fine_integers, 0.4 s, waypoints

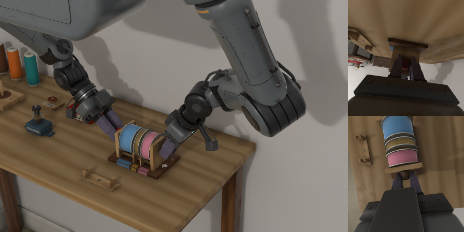R 330 7 62, 0 49 -87, 100 0 0, 23. L 330 171 59, 0 -76 -65, 100 0 0, 23. Base. Camera -690 -705 909, 71 48 -51, 55 -83 -2
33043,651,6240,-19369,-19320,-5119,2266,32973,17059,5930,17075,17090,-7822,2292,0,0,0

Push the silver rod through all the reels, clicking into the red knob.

33063,550,6290,-19346,-19318,-5197,17,32932,17063,5997,17080,17024,-7868,0,-4,-29,-1
